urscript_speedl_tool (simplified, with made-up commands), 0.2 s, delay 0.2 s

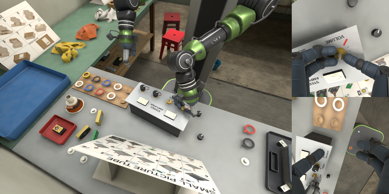R -91 477 556, 0 100 0, 13 0 99, 60, tips 0 -39 138, 12 38 139, -12 37 139. L 141 583 348, 0 100 2, 53 2 -85, 10, tips 0 14 128, 12 -15 131, -12 -12 130. Base. Camera 703, -3 81 58, 100 4 0

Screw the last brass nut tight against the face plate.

right: speedl(in_tool([0.000, 0.000, 0.000, 0.00, 0.00, 0.00]), a=5)
right: rq_move(134)
right: set_thumb([0.000, 0.000, 0.000])
right: set_index([0.000, 0.000, 0.000])
right: set_middle([0.000, 0.000, 0.000])
left: speedl(in_tool([-0.002, -0.001, 0.000, 0.01, -0.02, 1.74]), a=5)
left: rq_move(241)
left: set_thumb([0.000, 0.000, 0.000])
left: set_index([0.000, 0.000, 0.000])
left: set_middle([0.000, 0.000, 0.000])
set_base([0.000, 0.000, 0.00])
